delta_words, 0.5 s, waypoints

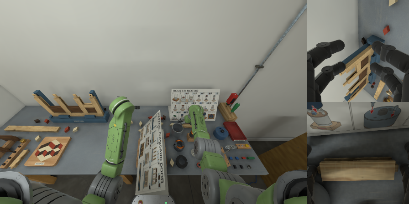R 301 812 532, 1 98 21, 100 0 -6, 126, tips 18 -74 147, 18 74 147, -18 74 147, -18 -74 147. L -198 481 437, -31 69 66, -5 68 -73, 38, tips 18 27 147, 18 -27 146, -18 -27 146, -18 27 147. Base. Head 0 45. Camera 832, 0 71 71, 100 0 0

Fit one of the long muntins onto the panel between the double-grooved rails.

R left 1 down 1 tipaway 0t500500500i500500500m500500500r500500500 L right 0 open 1t500500500i500500500m500500500r500500500 B500500500
